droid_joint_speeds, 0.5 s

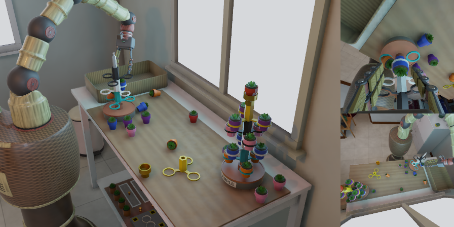R joints -3 37 10 79 -9 84 -15, 594 -9 221, -47 -19 -86, 37 -93 0, 63. Torso joints 237. Base. Camera -667 -1322 992, 68 53 -50, 61 -79 -2

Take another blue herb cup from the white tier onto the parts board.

[0.01, 0.01, 0.00, -0.01, -0.01, 0.00, -0.01, 0.53, 0.000, 0.000, 0.000, 0.000]
